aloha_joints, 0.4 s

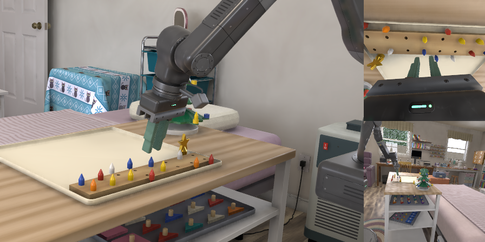R joints -60 45 94 -20 33 65, 408 402 864, 24 5 -97, -21 98 0, 22. Torso joints 447. Base. Camera -380 1074 1158, 70 -67 -22, -68 -73 6
[-1.051, 0.782, 1.642, -0.351, 0.574, 1.126, 0.20, 0.447, 0.000, 0.000, 0.000]

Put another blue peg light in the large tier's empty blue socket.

[-1.050, 0.822, 1.655, -0.381, 0.525, 1.161, 0.20, 0.447, 0.000, 0.000, 0.000]
